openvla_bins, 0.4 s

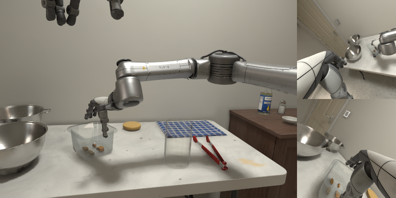R -197 96 763, -29 83 47, -63 -53 56, 101, tips 9 -7 134, 25 108 136, 6 110 135, -11 110 131. L -89 -131 315, -3 97 22, 83 15 -54, 104, tips 9 10 133, 25 -112 135, 6 -113 135, -11 -113 131. Camera 414, 3 -97 -22

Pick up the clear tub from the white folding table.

126 171 139 128 128 128 178 130 139 128 128 119 127 128 117 128 128 117 128 128 128 128 128 128 128 255 128 128 128 128 128 128 128 128 128 128 128 128
